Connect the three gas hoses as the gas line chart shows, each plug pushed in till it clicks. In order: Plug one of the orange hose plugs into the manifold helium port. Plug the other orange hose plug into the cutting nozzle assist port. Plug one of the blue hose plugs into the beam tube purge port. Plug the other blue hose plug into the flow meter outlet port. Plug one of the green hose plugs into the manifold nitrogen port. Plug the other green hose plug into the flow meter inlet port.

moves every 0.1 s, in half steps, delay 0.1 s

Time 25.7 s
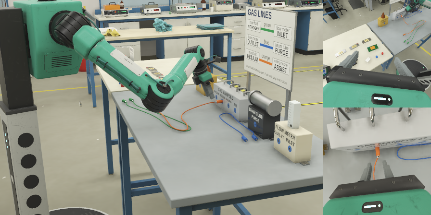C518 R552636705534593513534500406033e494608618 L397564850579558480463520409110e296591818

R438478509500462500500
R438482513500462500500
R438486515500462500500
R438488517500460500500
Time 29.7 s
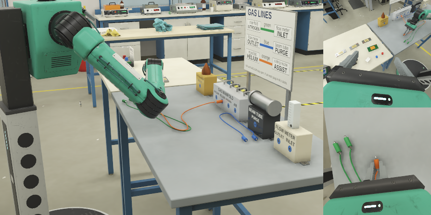C518 R482652738488592538595500532013e489617626 L397564850579558480463520409110e296591818

hold
R500504498500500500500
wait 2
R500486500
R502466500500502500500
R506450504500514500500
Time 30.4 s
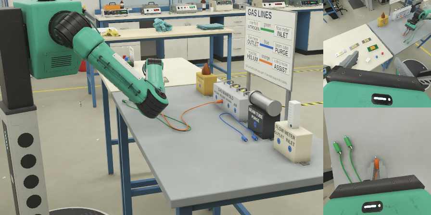C518 R482651738488592537595500532013e489617626 L397564850579558480463520409110e296591818

R508448506500526500500
R512452514500534500500
R518460520500536500500
R524466526500538500500
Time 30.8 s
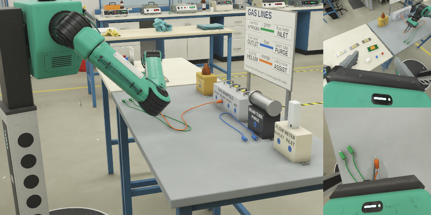C518 R484642740494592539599500516013e491615629 L397564850579558480463520409110e296591818

R528472530500538500500
R530478532500536500500
R532482534500536500500
R532486534500538498500
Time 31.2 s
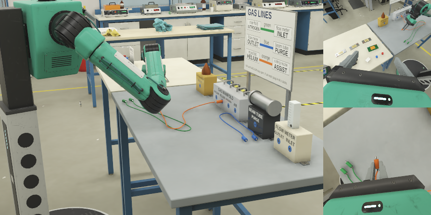C518 R490636747504592539599500489013e491616638 L397564850579558480463520409110e296591818

R532490534500538498500
R532492534502538498500
R534494534502538500500
R534498532500536500500
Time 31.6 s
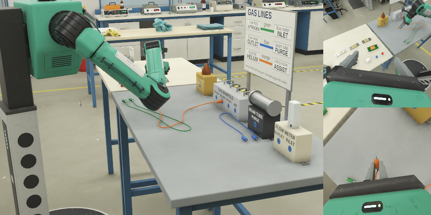C518 R497634755515592536593500463013e491616648 L397564850579558480463520409110e296591818

R534498532500536500500e500490548
R534500532500538500500e510478544
R534500530500538498500e518468540
R534504530500536498500e520466540
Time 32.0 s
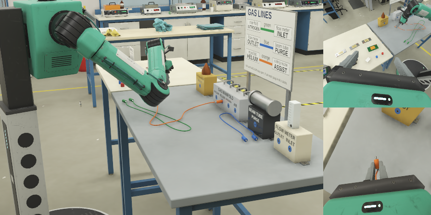C518 R504634762523592530579500439013e491614658 L397564850579558480463520409110e296591818

R534504528502536500500e516466540
R536508528502538500500e514466540
R536508526500538500500e512464542
R536512522500536500500e510466542
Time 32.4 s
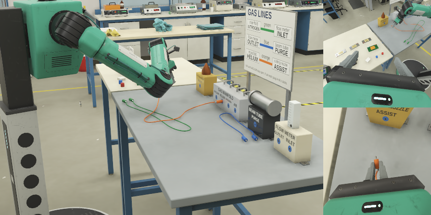C518 R512636769531592523560500420013e494607666 L397564850579558480463520409110e296591818

R536514520500536500500e508466540
R538518516502536500500e508468536
R536520512502532500500e506470534
R534522508500522500500e506472526
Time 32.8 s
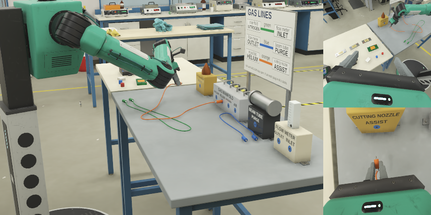C518 R520639774536592514536499407013e496600674 L397564850579558480463520409110e296591818

R530520506500512500500e502480520
R518512502
R506502498
hold
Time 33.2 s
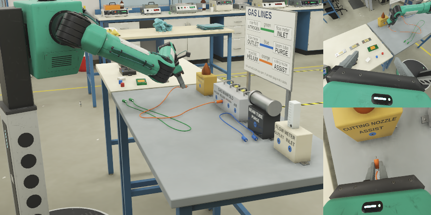C518 R526644776537592509526499403013e497596678 L397564850579558480463520409110e296591818

hold
R522500502
R544502506
R554500511502500498500
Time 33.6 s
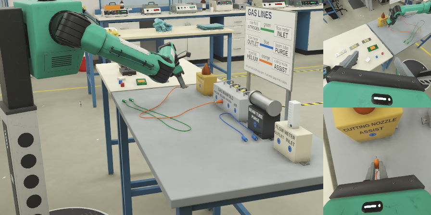C518 R527644776538592510526499403013e497595678 L397564850579558480463520409110e296591818

R548500510
R538498506
R530496504
R524496504
